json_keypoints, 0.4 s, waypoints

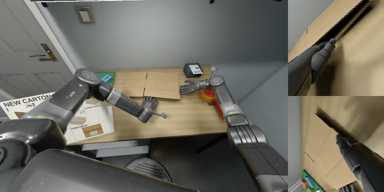R 636 -88 125, 10 99 -3, 38 -7 -92, 31, tips 55 104 74, 27 143 97, 4 155 100, -18 145 96, -40 123 85. L 463 68 -26, 15 1 -99, -99 -4 -15, 30, tips 55 -104 74, 27 -144 96, 5 -154 101, -18 -145 97, -40 -123 85. Base. Head 14 52. Camera 66 17 645, 60 15 -79, 24 -97 0
{"right": {"points": [624.2, -207.5, 129.3, 626.6, -86.4, 148.6, 645.9, -89.9, 102.0], "thumb": [55.1, 103.7, 74.1], "index": [26.9, 143.3, 97.1], "middle": [4.1, 155.2, 99.6], "ring": [-17.8, 145.5, 96.3], "little": [-39.8, 122.6, 85.4]}, "left": {"points": [445.2, 66.7, 93.1, 438.2, 66.8, -29.3, 487.6, 68.6, -21.9], "thumb": [55.4, -104.1, 73.9], "index": [27.0, -144.3, 96.3], "middle": [4.6, -154.0, 101.0], "ring": [-17.9, -144.6, 97.4], "little": [-39.6, -122.7, 84.9]}, "base": [0.0, 0.0, 0.000], "head": [0.239, 0.902]}

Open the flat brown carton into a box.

{"right": {"points": [622.0, -197.8, 168.3, 624.3, -76.9, 188.3, 643.4, -80.0, 142.3], "thumb": [55.8, 104.1, 74.3], "middle": [4.4, 152.0, 103.6], "ring": [-17.9, 144.6, 97.3], "little": [-40.1, 122.3, 85.3]}, "left": {"points": [446.3, 66.8, 86.8, 441.4, 66.6, -34.4, 476.5, 67.8, -30.7], "thumb": [55.1, -103.7, 74.1], "index": [26.8, -145.8, 94.9], "middle": [6.6, -140.2, 114.8], "ring": [-17.9, -144.7, 96.9], "little": [-39.6, -122.8, 84.8]}, "base": [0.1, 0.2, 0.000]}
